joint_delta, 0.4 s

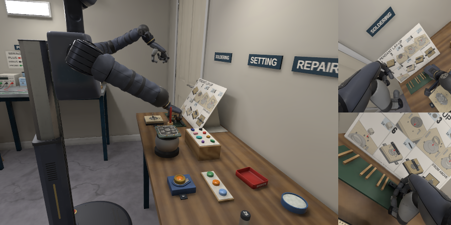R joints 61 2 -91 71 18 -77 92, 592 61 11, 11 -2 -99, 98 -17 11, 2, tips 18 33 107, 19 56 108, 6 43 73, -10 40 65, -21 39 59. L joints 100 55 -75 112 79 -81 42, 529 200 373, 0 0 -100, -96 26 0, 19, tips 17 -23 106, 17 -70 107, 6 -43 74, -10 -40 66, -21 -39 60. Torso joints 784. Base. Camera 41 -1014 464, 40 86 -31, 91 -41 3

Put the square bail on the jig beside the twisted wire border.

R517504495519516486504499t501504498i501497498m501500495r500500496l501501496 L500500500500500500500499t500500501i499500500m500500499r500500500l500500499 B500500500
